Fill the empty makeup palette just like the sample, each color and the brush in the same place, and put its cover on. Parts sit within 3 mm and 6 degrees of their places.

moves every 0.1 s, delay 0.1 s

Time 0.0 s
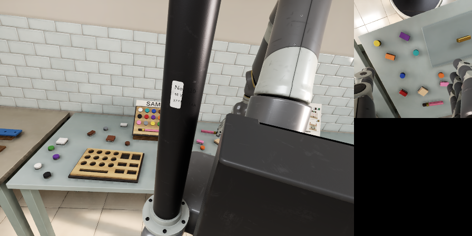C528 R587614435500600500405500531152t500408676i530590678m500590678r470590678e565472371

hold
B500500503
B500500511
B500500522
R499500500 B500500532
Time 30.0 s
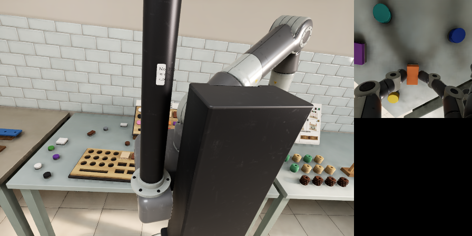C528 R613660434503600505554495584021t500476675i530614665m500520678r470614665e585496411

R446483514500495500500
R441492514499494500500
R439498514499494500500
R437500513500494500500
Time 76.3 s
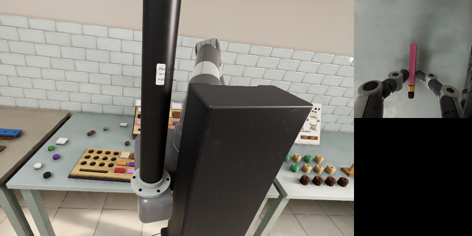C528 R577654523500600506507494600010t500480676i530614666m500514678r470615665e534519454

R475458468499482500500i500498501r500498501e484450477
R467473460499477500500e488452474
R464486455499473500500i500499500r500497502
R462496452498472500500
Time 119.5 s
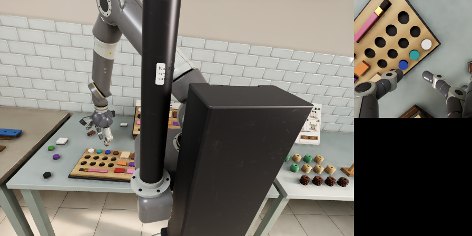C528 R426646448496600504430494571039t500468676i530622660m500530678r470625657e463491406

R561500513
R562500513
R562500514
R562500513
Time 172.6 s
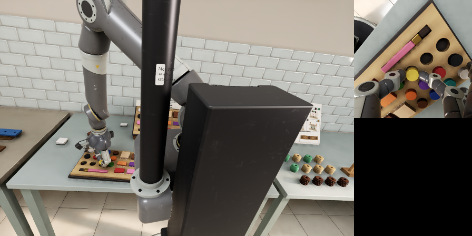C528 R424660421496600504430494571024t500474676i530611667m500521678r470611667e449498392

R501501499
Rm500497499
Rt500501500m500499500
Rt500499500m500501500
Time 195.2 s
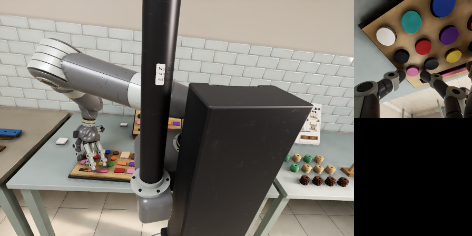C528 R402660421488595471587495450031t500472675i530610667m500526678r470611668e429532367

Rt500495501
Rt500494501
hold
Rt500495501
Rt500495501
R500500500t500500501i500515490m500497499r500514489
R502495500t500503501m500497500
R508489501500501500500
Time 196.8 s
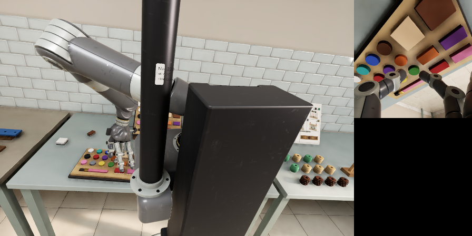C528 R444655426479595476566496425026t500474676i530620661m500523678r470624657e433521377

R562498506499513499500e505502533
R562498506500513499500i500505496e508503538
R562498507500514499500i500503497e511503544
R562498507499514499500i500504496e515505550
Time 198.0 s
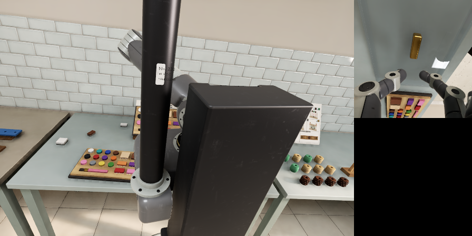C528 R524653433469595492511495401026t500474676i530625657m500523678r470624657e468529440

R519499502500504499500
R509500502500502500500
R503500501500501500500
R501500500
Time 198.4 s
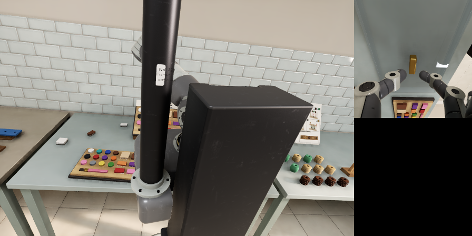C528 R532652434469595494506495400026t500474676i530625657m500523678r470624657e473530444

hold
hold
R499505499
R498511499
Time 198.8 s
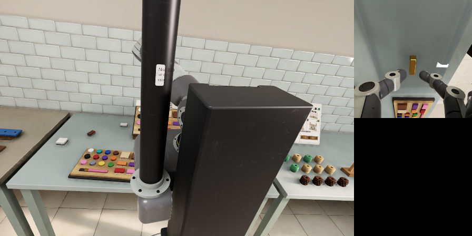C528 R532653434469595494506495400026t500474676i530625657m500523678r470624657e473530444

R499513500
R500512500t500504500m500495500
R500508499t500505500
R500504500m500494500
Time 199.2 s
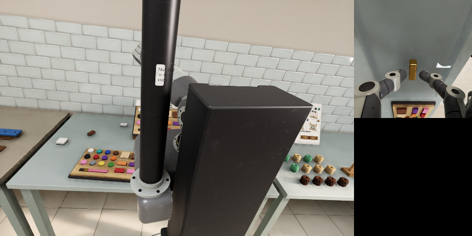C528 R531658434469595493506495400022t500476676i530625657m500521678r470624657e473535445

R500502500t500505500m500494500
Rt500505500m500494500
R500501500t500502500m500498499
Rt500503499i500498502m500493497r500499501
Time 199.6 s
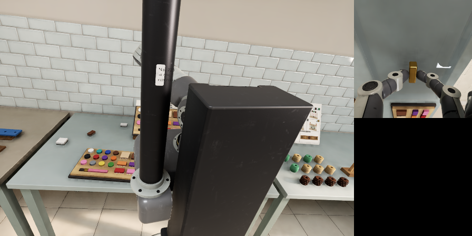C528 R531659434469595494506495400013t500480676i530625657m500516679r470624657e473535445

Rt500507497i500494505m500487494r500493506
Rt500511495i500493506m500482492
R500499500i500492506r500492506
R499492500i500492506m500482493r500492506
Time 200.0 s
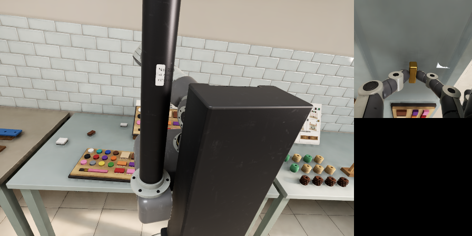C528 R531659434469595493506495400010t500481675i530618663m500515678r470617663e473535445

R498484500500498500500i500492506r500492506
R491480499500492500500i500492505r500492505
R484480499500485500500i500492505r500492505
R480484499500482500500i500492505r500492505
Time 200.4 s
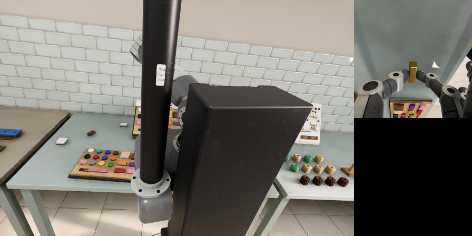C528 R527651434470595490517495402010t500481675i530608669m500515678r470607670e468527440

R480489499500481500500i500492505r500492505
R479494499500481500500i500492504r500492504e478493478
R479496500500482500500e478495478
R478497499499482500500i500495502e482494478
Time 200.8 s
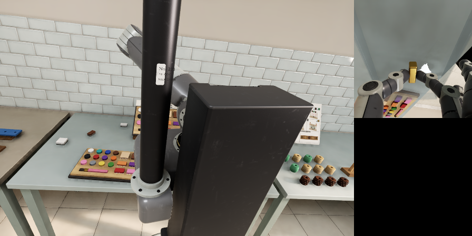C528 R518648433475595482545495411010t500481675i530598675m500515678r470598675e459523430

R479497499500481500500i500496502r500497501
R480498498500481500500
R478498499500482501500
R478499499500482501500
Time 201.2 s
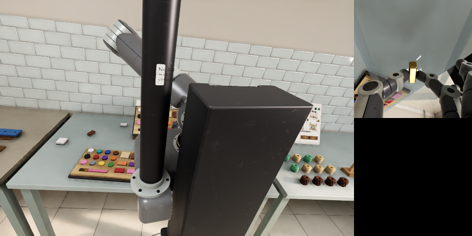C528 R509648433481595475568495427010t500481675i530594676m500515678r470595676e452519420

R479499499500482500500
R479499498500481500500
R478499499500481500500
R479499499500482500500
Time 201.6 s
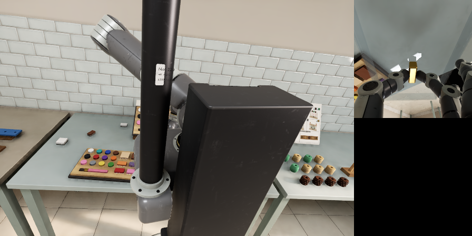C528 R500648432488595471586495449010t500481675i530594677m500515678r470595676e446517410

R479499498500482500500
R478499498500481500500e490500477
R478499498500481500500
R479500498500482500500
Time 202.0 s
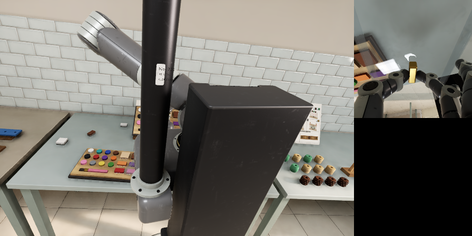C528 R490648431498595469597495476010t500481675i530594677m500515678r470595676e441516399

R479499498500482501500
R479499498500482501500
R478499498500481500500
R478499498500481500500
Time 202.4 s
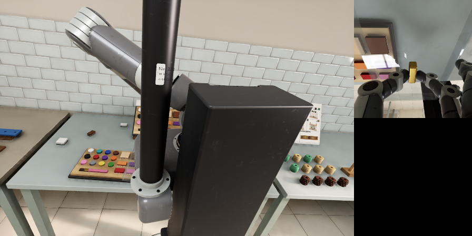C528 R481648430506595469600495504010t500481675i530594677m500515678r470595676e439514390

R478499498500482500500
R479499498500482500500
R479499498500482500500
R479499498500481500500e496501481
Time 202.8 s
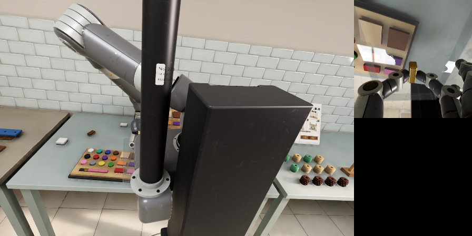C528 R472648430515595472595495532010t500481675i530594677m500515678r470595676e437513382

R479499498500481500500
R479499497500482501500
R479499497500482501500
R479499498500481500500
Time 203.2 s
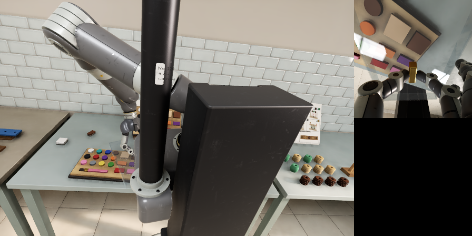C528 R462648429522595477582495558010t500481675i530594677m500515678r470595676e436513374

R478499497500481500500
R478499497500482500500
R480499497500482500500
R480499497500482500500
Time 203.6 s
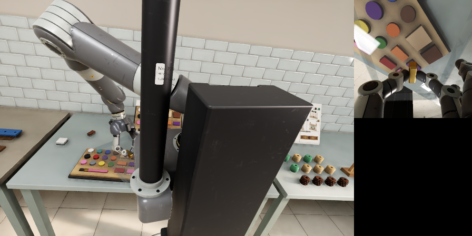C528 R453648428527595484562495579010t500481675i530594677m500515678r470595676e436513368

R479499497500481500500e499503484
R479500497500481500500e499503485
R480500497500482500500
R479499497500482501500
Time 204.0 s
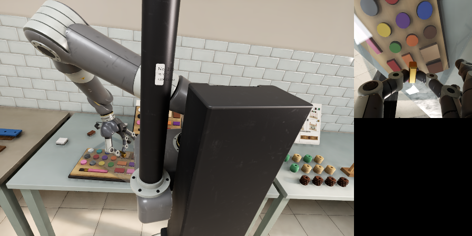C528 R444648427531595493537495593010t500481675i530594677m500515678r470595676e435514362

R479499497500482501500
R481500497500483500500
R484500498500484500500
R486500499500487500500
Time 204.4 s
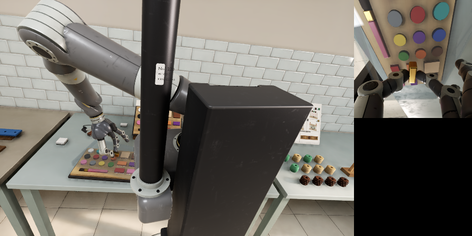C528 R435648426532595501511495599010t500481675i530594677m500515678r470595676e436513358

R489500498500490500500
R493501499500493501500
R495501499500496501500
R498501500500498500500
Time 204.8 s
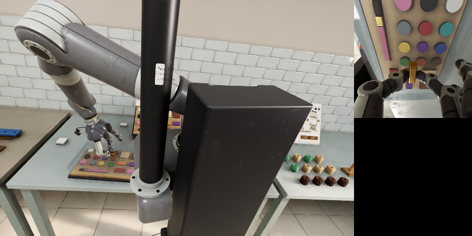C528 R432649426531595504500496600010t500481675i530594677m500515678r470595676e436514357

R499502500
hold
R501499500
hold
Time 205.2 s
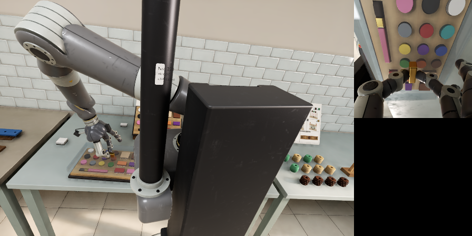C528 R432650426531595505499495600010t500481675i530594677m500515678r470595676e435514357

hold
R500502500
R500505501
R500509501
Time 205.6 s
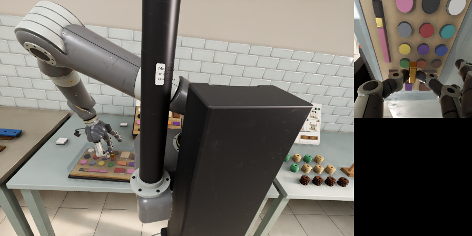C528 R432651426531595505499495600010t500481675i530594677m500515678r470595676e435515357

R501511500
R501509500
R500505500
R499502500
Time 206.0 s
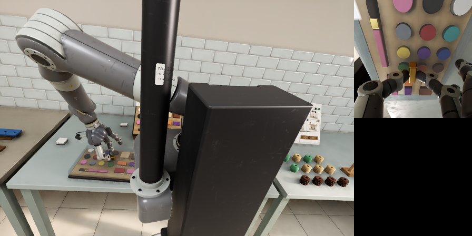C528 R432655426531595505499495600010t500481675i530594677m500515678r470595676e434518359

R500501500
hold
hold
hold
R500499500
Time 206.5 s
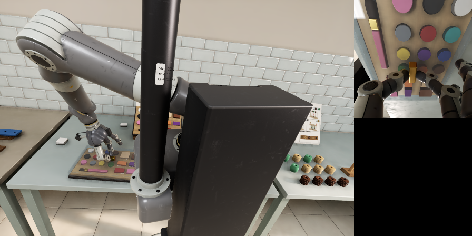C528 R432656426531595505499495600010t500481675i530594677m500515678r470595676e433518359

R500500500500501500500t500508497m500487495
Rt500503499m500496498
R500499500t500499500m500501500
Rt500498500m500502500
Rt500497500m500503500
Rt500496500m500504500
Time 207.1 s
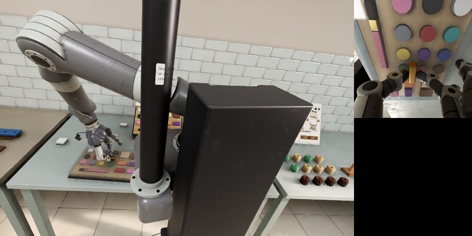C528 R432656426531595505500495600015t500479676i530594677m500517678r470595676e433518359

Rt500496500i500515492m500505500r500514493
Rt500498500i500519489r500520489
Ri500519488r500520488
Ri500516489r500515489
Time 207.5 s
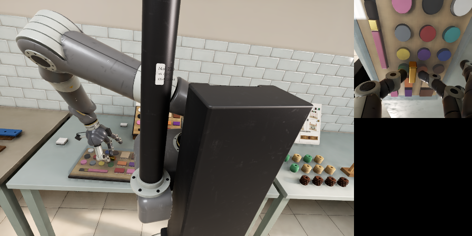C528 R432656426531595504500495600023t500475676i530609669m500522678r470610668e433518359

Ri500511492r500510492
Ri500508494r500507494
hold
Ri500503498
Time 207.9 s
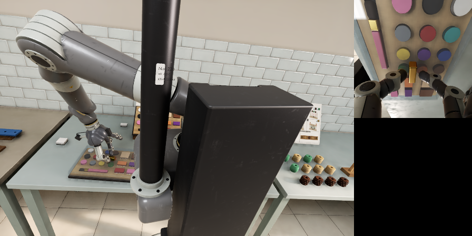C528 R432656426531595504500495600023t500475676i530623659m500522678r470623659e433518359

hold
R500499499t500496500m500504500r500501499
R503493498t500488500m500513500e502496494
R506484496t500482500m500518500
R511471492
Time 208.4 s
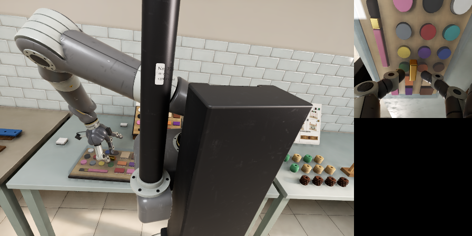C528 R433652425531595505500495600044t500466676i530623658m500533678r470624657e435516357

R516460490t500491500
R518455489
R518455489
R516461490e523472483
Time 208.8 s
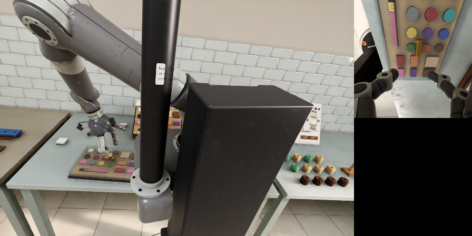C528 R440634420530595505500495600060t500458676i530623658m500541678r470625657e445499351

R513468492
R508479494
R505488497
R502495499
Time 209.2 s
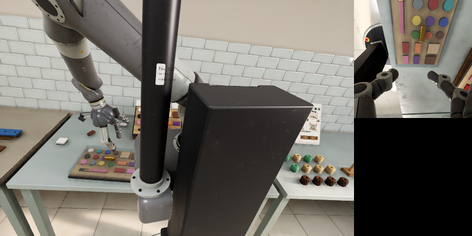C528 R444624417530595505500495600060t500457676i530623658m500541678r470625657e451492346

R501498500
hold
hold
hold
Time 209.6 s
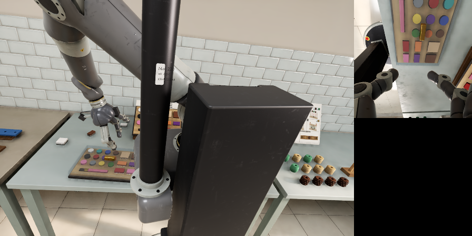C528 R444623417531595504500495600060t500457676i530623658m500541678r470625657e452492346

hold
hold
hold
hold
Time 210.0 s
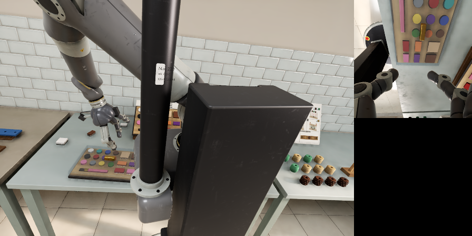C528 R444623417531595504500495600060t500457676i530623658m500541678r470625657e451492346

hold
hold
hold
hold
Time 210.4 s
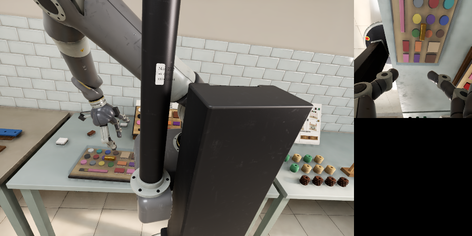C528 R444623417531595504500495600060t500457676i530623658m500541678r470625657e451492346

done
